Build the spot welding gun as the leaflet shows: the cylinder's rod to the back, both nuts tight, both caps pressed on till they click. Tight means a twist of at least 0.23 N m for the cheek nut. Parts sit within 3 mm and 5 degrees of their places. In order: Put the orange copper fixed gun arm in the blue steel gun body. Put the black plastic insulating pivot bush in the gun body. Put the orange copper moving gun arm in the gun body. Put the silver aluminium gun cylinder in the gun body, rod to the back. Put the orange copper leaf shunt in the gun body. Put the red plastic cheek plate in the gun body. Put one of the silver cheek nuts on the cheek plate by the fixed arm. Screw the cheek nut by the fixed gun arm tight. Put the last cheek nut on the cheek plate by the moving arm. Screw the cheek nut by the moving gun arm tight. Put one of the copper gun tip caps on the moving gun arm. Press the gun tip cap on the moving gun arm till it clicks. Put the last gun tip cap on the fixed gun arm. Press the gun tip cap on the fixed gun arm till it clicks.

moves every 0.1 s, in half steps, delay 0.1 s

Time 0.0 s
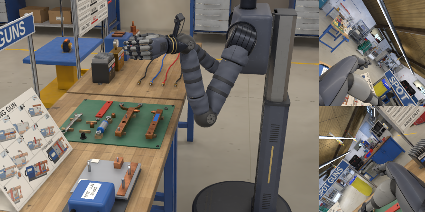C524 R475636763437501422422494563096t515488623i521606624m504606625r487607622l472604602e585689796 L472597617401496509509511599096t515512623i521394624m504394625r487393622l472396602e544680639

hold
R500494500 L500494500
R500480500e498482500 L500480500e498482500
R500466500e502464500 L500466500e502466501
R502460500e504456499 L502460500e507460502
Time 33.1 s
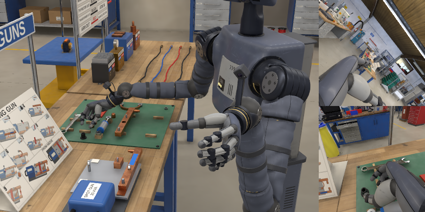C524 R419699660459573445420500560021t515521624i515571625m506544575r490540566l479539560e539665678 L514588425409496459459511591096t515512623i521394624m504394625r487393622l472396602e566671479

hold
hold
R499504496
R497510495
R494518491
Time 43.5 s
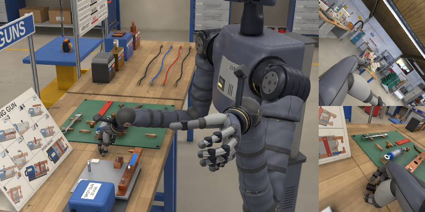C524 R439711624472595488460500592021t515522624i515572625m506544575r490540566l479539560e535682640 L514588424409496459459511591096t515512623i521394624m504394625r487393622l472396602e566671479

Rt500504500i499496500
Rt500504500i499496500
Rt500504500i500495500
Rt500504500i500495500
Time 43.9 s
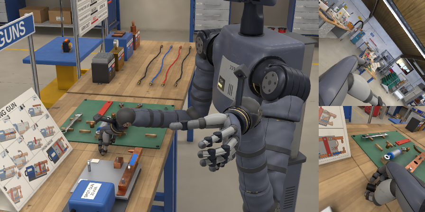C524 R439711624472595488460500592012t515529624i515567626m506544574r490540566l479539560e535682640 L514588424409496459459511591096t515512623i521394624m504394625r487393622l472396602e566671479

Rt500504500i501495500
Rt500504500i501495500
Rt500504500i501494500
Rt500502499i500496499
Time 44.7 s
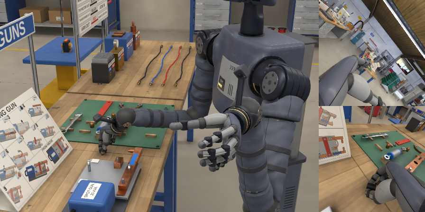C524 R439711624472595488460500592005t515532624i516560625m506544573r490540564l479539558e535682641 L514588424409496459459511591096t515512623i521394624m504394625r487393622l472396602e566671479

Rm500500497r500500497l501501497
Rm500500497
R500498500m500500497r500500497l500500498
R500494500m500500497r500500497l500500498
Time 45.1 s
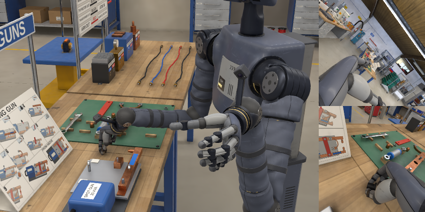C524 R439711624472595488460500592005t515533624i515561625m507544570r490540561l479540555e535682641 L514588424409496459459511591096t515512623i521394624m504394625r487393622l472396602e566671479

R500488500
R500482500m500500497r500501497l500501498
R500476502e491498506
R500472502e489498507
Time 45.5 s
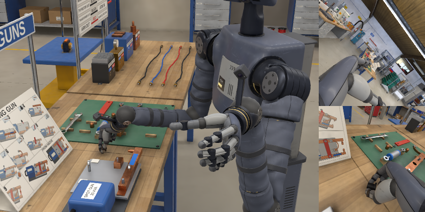C524 R439708624472595488460500592005t515533624i515561625m507544567r490540558l479540553e535682640 L514588424409496459459511591096t515512623i521394624m504394625r487393622l472396602e566671479

R500476500m500500497r499501499l500501499
R500484500
R500492500
Rm500501499r500502499
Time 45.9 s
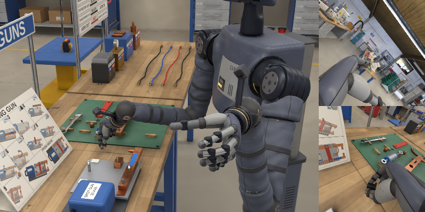C524 R439704624472595488460500592005t515533624i515561625m507545563r490541557l478541551e533681641 L514588424409496459459511591096t515512623i521394624m504394625r487393622l472396602e566671479

R500500500
hold
hold
R502500500500494500500
R502500501500488500500
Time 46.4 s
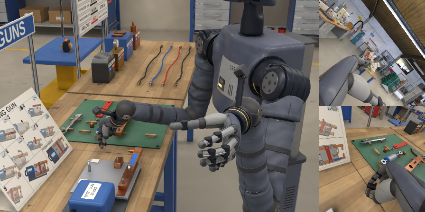C524 R439703624472595488460500592006t515533624i515561625m507545562r490543556l478542551e533681641 L514588424409496459459511591096t515512623i521394624m504394625r487393622l472396602e566671479

R505502505500480500500
R505502505500472500500
R506502507500466500500
R506502507500464500500
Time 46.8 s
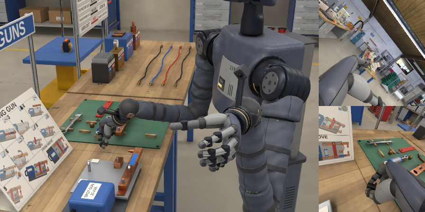C524 R440704624475595483445500583006t515533624i515561625m507545562r490543556l478542551e536680647 L514588424409496459459511591096t515512623i521394624m504394625r487393622l472396602e566671479

R507502504498464500500e518480559
R507502504498464500500
R507502504500462502500
R507502504500462500500
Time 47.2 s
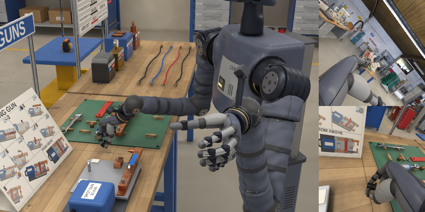C524 R442704625481595476422500562006t515533624i515561625m507545562r490543556l478542551e540675662 L514588424409496459459511591096t515512623i521394624m504394625r487393622l472396602e566671479

R507502504500464500500
R507502504498464500500
R508502506498464500500
R506502507500464500500
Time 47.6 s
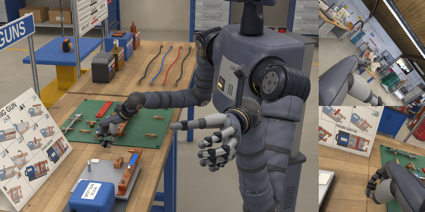C524 R444705626487595472409500542006t515533624i515561625m507545562r490543556l478542551e541671670 L514588424409496459459511591096t515512623i521394624m504394625r487393622l472396602e566671479

R505502505500462500500e491454558
R505502505500462500500
R507504504500464500500
R507504502498464500500
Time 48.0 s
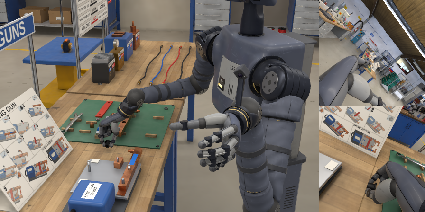C524 R446705627496595470401500512006t515533624i515561625m507545562r490543556l478542551e539659684 L514588424409496459459511591096t515512623i521394624m504394625r487393622l472396602e566671479

R507504502498462500500
R507502504500462500500
R505502505500464500500
R505502503500464498500
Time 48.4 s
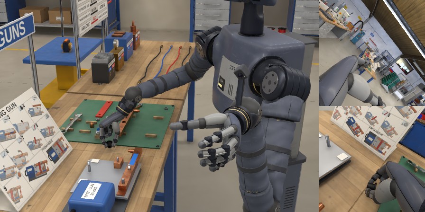C524 R448706628505595470401500483006t515533624i515561625m507545562r490543556l478542551e533647693 L514588424409496459459511591096t515512623i521394624m504394625r487393622l472396602e566671479

R507502502500464498500
R507502504500464500500
R505506505498470500500
R503510503498476500500
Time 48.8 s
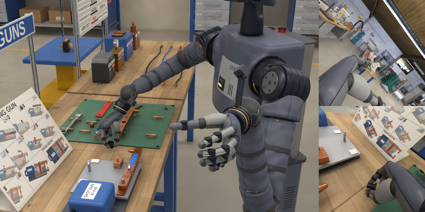C524 R449707628512595472408500461006t515533624i515561625m507545562r490543556l478542551e527637697 L514588424409496459459511591096t515512623i521394624m504394625r487393622l472396602e566671479

R502514501500486500500
R502516500500494500500
R501514498
R500508500t500507498i501493498
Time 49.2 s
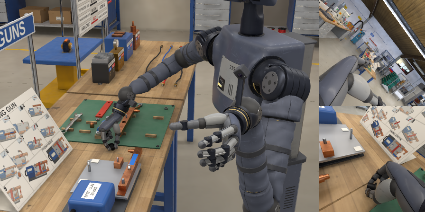C524 R449710629515595472412500453006t515533624i515561625m507545562r490543556l478542551e525637697 L514588424409497459459511591096t515512623i521394624m504394625r487393622l472396602e566671479

R500504500t500502499i500498499
Rt500499500i500501500
Rt500498500i500502500
Rt500497500i500503500
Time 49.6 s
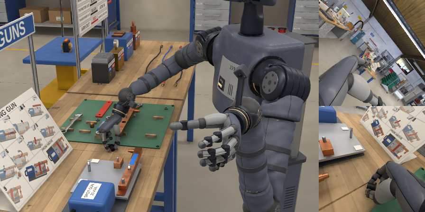C524 R449711629515595472412500453008t515531624i515563625m507545562r490543556l478542551e525637696 L514588424409496459459511591096t515512623i521394624m504394625r487393622l472396602e566671479

Rt500496500i500504500
Rt500492500i499508500m500499505r500498504l500499502
Rt500493500m500499504r500499503l500498505
Ri500505500m500498508r500498507l500499504
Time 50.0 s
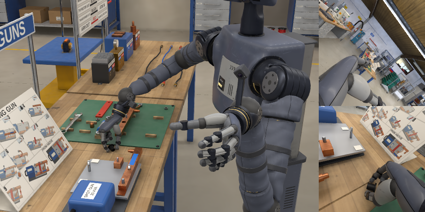C524 R449711629514595472412500453016t515526624i515568625m507545565r490542558l478541552e525637696 L514588424409496459459511591096t515512623i521394624m504394625r487393622l472396602e566671479

Rm499499507r500500504
Rt500499500r500500504l501499503
R502494500504498501500m500500503r500500502
R502486500507498504500m500500502r500500502l501499503
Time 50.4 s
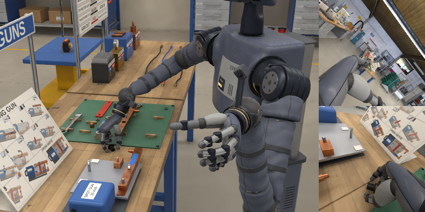C524 R450711629514595473412500453020t515523624i515572625m506543572r490541563l478539557e525638696 L514588424409496459459511591096t515512623i521394624m504394625r487393622l472396602e566671479

R501476498514500507500r500500502
R503470495519500510500r500500502
R504470493524500515500r500499501l500500501
R504476491528500516500r500499501
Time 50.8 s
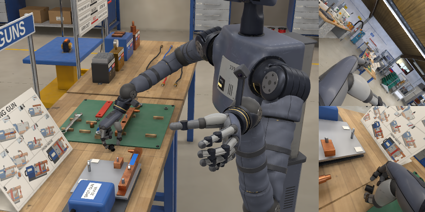C524 R450705628507599487412500452021t515522624i515572625m506543574r490541566l479539559e525635698 L514588424409496459459511591096t515512623i521394624m504394625r487393622l472396602e566671479

R503486489531500517500
R505492488531498517500
R507496488531498517500
R507498486531498519500
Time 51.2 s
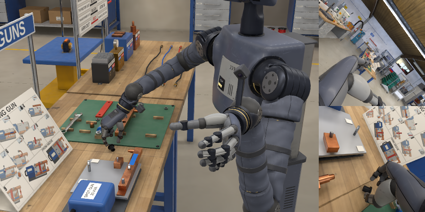C524 R450703627496600507412500452021t515522624i515572625m506543574r490540566l479539560e526640696 L514588424409497459459511591096t515512623i521394624m504394625r487393622l472396602e566671479

R507498486531500519500
R507498486533500517500
R505498486533498517500
R505500486533498519500
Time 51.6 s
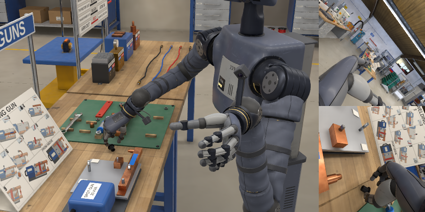C524 R451702625483594530413500451021t515522624i515572625m506543574r490540566l479539560e526649690 L514588424409497459459511591096t515512623i521394624m504394625r487393622l472396602e566671479

R507500488531498519500
R507500488531498517500
R505500488531500517500
R505500488527500516500
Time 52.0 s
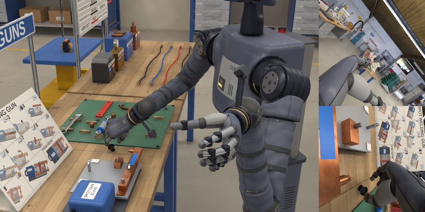C524 R452702623470579553413500450021t515522624i515572625m506543574r490540566l479539560e526660680 L514588424409496459459511591096t515512623i521394624m504394625r487393622l472396602e566671479

R504500491519500512500
R503502495514500507500
R502500500
hold
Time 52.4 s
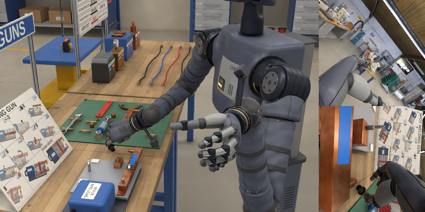C524 R453701622465571561413500450021t515522624i515572625m506543574r490540566l479539560e526663677 L514588424409497459459511591096t515512623i521394624m504394625r487393622l472396602e566671479

R500500500
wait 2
R499504502
R498510507
R493518514
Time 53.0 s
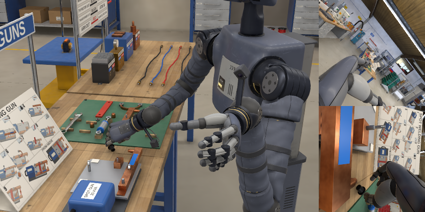C524 R453702622465571561413500450021t515522624i515572625m506543574r490540566l479539560e527663677 L514588424409496459459511591096t515512623i521394624m504394625r487393622l472396602e566671479

R492524516498498499500e497488513
R492528516
R492526516
R491522514
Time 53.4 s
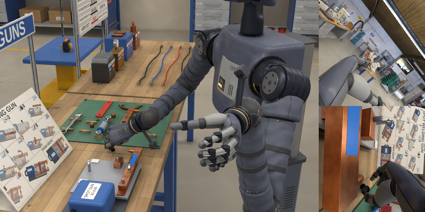C524 R451706625465572560414500450021t515522624i515572625m506543574r490540566l479539560e527661679 L514588424409496459459511591096t515512623i521394624m504394625r487393622l472396602e566671479

R493518512
R496514507
R497508505
hold
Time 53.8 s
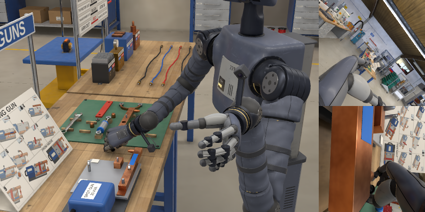C524 R450711627465572560414500450021t515522624i515572625m506543574r490540566l479539560e527661680 L514588424409496459459511591096t515512623i521394624m504394625r487393622l472396602e566671479

hold
Rt501503500i500496500
Rt501504500i500495500
Rt500504500
Rt500503500i500495500
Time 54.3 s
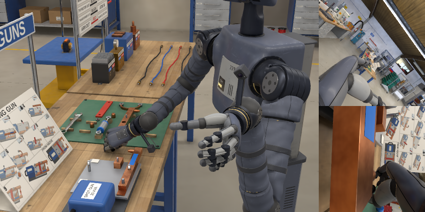C524 R449711628465572560414500450017t515524624i515569625m506543574r490540566l479539560e527661680 L514588424409496459459511591096t515512623i521394624m504394625r487393622l472396602e566671479

Rt500503500i500495500
Rt500503500i500495500
Rt500503500i500495500
Rt500503500i500495500
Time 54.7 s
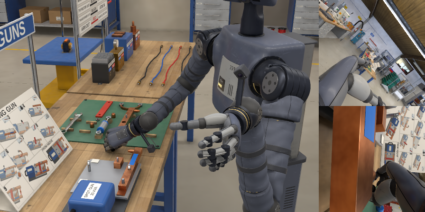C524 R449711628465572560414500449010t515528624i516563626m506543574r490540566l479539560e527661680 L514588424409496459459511591096t515512623i521394624m504394625r487393622l472396602e566671479

Rt499503500i500494500
Rt500504500i501494500
Rt500502500i500496499
Rt501507498i501493497m500500498r500500498l500501498
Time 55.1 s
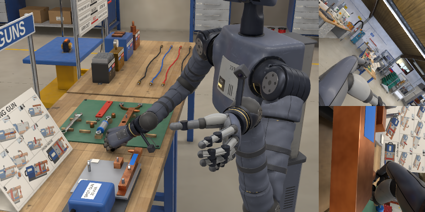C524 R449711628465572560414500449007t515530625i516559626m506543574r490540566l479539560e527661680 L514588424409496459459511591096t515512623i521394624m504394625r487393622l472396602e566671479

Rt501510497i501491496m500500497r500500497l501500497
hold
Rt501512497i502490497m500500497r500500497l501501497
Rt501511497m500500497r500500497l501500497
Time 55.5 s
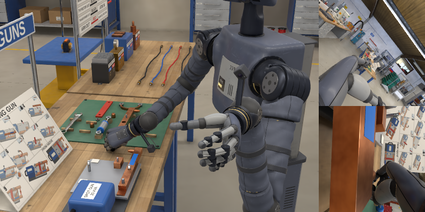C524 R449711628465572560414500450006t515531624i516559625m506543571r490540563l479539557e527661680 L514588424409496459459511591096t515512623i521394624m504394625r487393622l472396602e566671479

Rm500500497
Rm500500497r500500497l500500498
R500496500
R500490500m500500497r500501497l500500498
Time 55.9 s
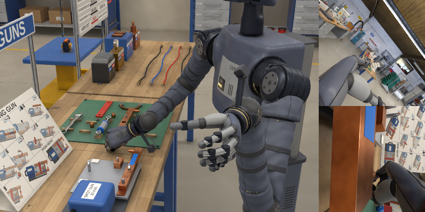C524 R449711628465572560414500450006t515531624i516559626m506544568r490540560l479539554e527661680 L514588424409496459459511591096t515512623i521394624m504394625r487393622l472396602e566671479

R500484500
R500476500m500500497r500501498l500501498
R500468500
R500466500
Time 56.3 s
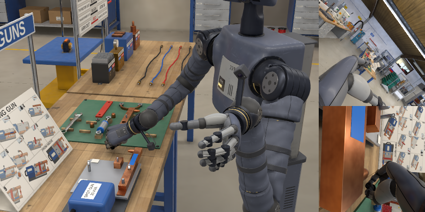C524 R449707628465572560414500449006t515531624i516559626m506544564r491541557l479540552e526659681 L514588424409496459459511591096t515512623i521394624m504394625r487393622l472396602e566671479

R500466500t502510497m500501499r499501499l500501499
R500474500
R500484500
R500492500r500501499
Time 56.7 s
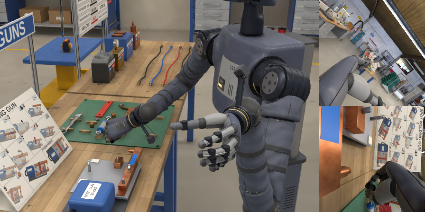C524 R449700628465572560414500449006t516531624i516559626m506545563r490542556l478541551e525658682 L514588424409496459459511591096t515512623i521394624m504394625r487393622l472396602e566671479

hold
hold
hold
R499496496495502497500
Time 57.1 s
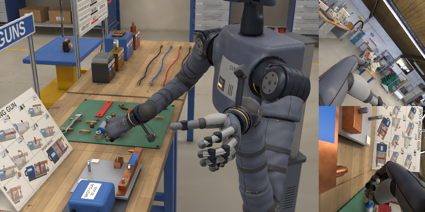C524 R449700628465572560414500449006t516531624i516559626m506545563r490543556l478541550e525658682 L514588424409496459459511591096t515512623i521394624m504394625r487393622l472396602e566671479

R497490488488502493500
R491482481481500488500
R488476476474500486500
R487472470469500483500e478486503
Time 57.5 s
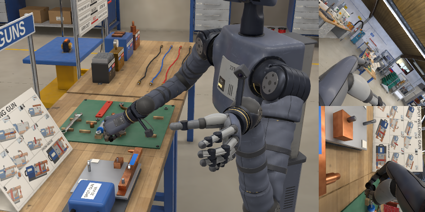C524 R448697625470580552413500450006t516531624i516559626m506545563r490543556l478541550e524657682 L514588424409496459459511591096t515512623i521394624m504394625r487393622l472396602e566671479

R486472468467500481500
R486474468465500482500
R486478468464500480500
R486478468464502480500
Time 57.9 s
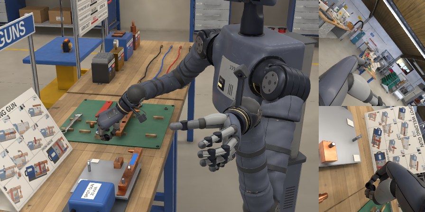C524 R446692617482594530413499450006t516531624i516559626m506545563r490543556l478541550e519655682 L514588424409496459459511591096t515512623i521394624m504394625r487393622l472396602e566671479

R484482469465502482500
R486486468465500482500
R487490470467500481500
R485492471467502481500
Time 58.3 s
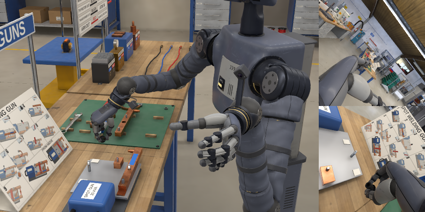C524 R443689609496600504413499451006t516531624i516559626m506545563r490543556l478541550e516655680 L514588424409497459459511591096t515512623i521394624m504394625r487393622l472396602e566671479

R484494469465502482500
R486496468465500482500
R487500470465500482500
R487500470465502484500
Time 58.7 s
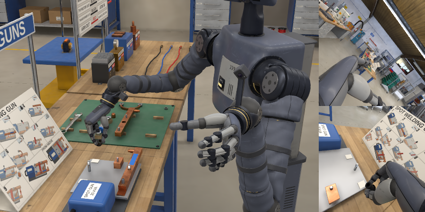C524 R440688600512596476412499452006t516531624i516559626m506545563r490543556l478541550e514658677 L514588424409497459459511591096t515512623i521394624m504394625r487393622l472396602e566671479

R486502468465502482500
R486502468467502481500
R486502468467502481500
R486504468465502484500
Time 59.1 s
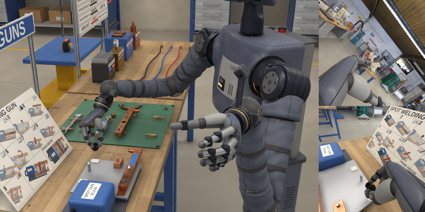C524 R438688592524584452411499454006t516531624i516559626m506545563r490543556l478541550e513662671 L514588424409497459459511591096t515512623i521394624m504394625r487393622l472396602e566671479

R486506468465502484500
R488508468465502482500
R488508468467502481500
R489510472470502485500
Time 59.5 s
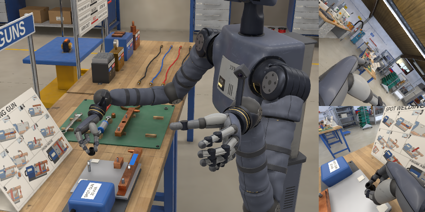C524 R435688586532568434411498455006t516531624i516559626m506545563r490543556l478541550e512665665 L514588424409497459459511591096t515512623i521394624m504394625r487393622l472396602e566671479

R490510476474500488500
R494510483482500492500
R496508491491502496500
R499504496495502497500
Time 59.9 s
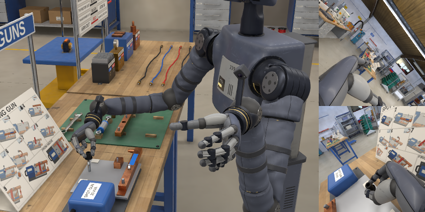C524 R434690581537553423410498456006t516531624i516559626m506545563r490543556l478541550e512669657 L514588424409497459459511591096t515512623i521394624m504394625r487393622l472396602e566671479

hold
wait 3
R500502500
R500504500
R500506500
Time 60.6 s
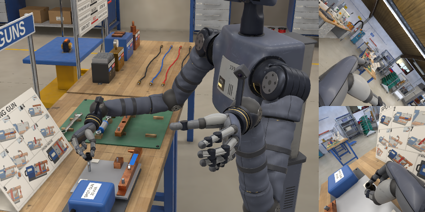C524 R433690580537551422410498456006t516531624i516559626m506545563r490543556l478541550e512670656 L514588424409496459459511591096t515512623i521394624m504394625r487393622l472396602e566671479

R500508500498498500500
R500510500
R500510500
R500510500
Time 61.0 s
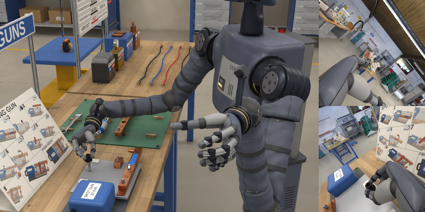C524 R433692580537551422411498455006t516531624i516559626m506545563r490543556l478541550e512670655 L514588424409497459459511591096t515512623i521394624m504394625r487393622l472396602e566671479

R500510502
R500508500
R502508500
hold
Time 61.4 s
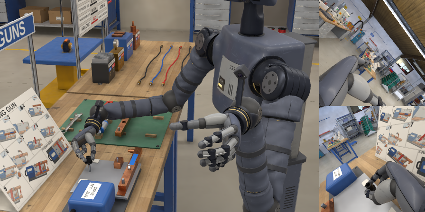C524 R433694580537551422411498455006t516531624i516559626m506545563r490543556l478541550e512670654 L514588424409496459459511591096t515512623i521394624m504394625r487393622l472396602e566671479

R500504500
hold
hold
hold
